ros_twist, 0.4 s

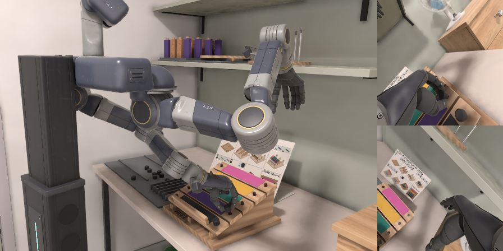R 429 -427 453, 0 0 -100, 100 0 0, 96, tips 15 -12 123, 21 106 124, 4 106 125, -13 107 122, -28 104 102. L 314 -315 120, 33 -9 -94, -75 57 -32, 16, tips 15 -30 124, 23 -62 125, 6 -60 125, -10 -43 56, -22 -42 51. Base. Camera -504 -848 604, 74 64 -21, 66 -75 2

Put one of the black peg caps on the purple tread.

right_twist: {linear: {x: -0.001, y: -0.001, z: 0.000}, angular: {x: 0.00, y: 0.00, z: 0.00}}
right_gripper: {position: 0.096}
right_thumb: {thumb_x: 0.000, thumb_y: 0.000, thumb_z: 0.000}
right_index: {index_x: 0.000, index_y: 0.000, index_z: 0.000}
right_middle: {middle_x: 0.000, middle_y: 0.000, middle_z: 0.000}
right_ring: {ring_x: 0.000, ring_y: 0.000, ring_z: 0.000}
right_little: {little_x: 0.000, little_y: 0.000, little_z: 0.000}
left_twist: {linear: {x: 0.022, y: -0.004, z: -0.030}, angular: {x: 0.00, y: 0.00, z: 0.00}}
left_gripper: {position: 0.001}
left_thumb: {thumb_x: 0.000, thumb_y: 0.000, thumb_z: 0.000}
left_index: {index_x: 0.000, index_y: 0.000, index_z: 0.000}
left_middle: {middle_x: 0.000, middle_y: 0.000, middle_z: 0.000}
left_ring: {ring_x: 0.000, ring_y: 0.000, ring_z: 0.000}
left_little: {little_x: 0.000, little_y: 0.000, little_z: 0.000}
cmd_vel: {linear: {x: 0.000, y: 0.000}, angular: {z: 0.000}}
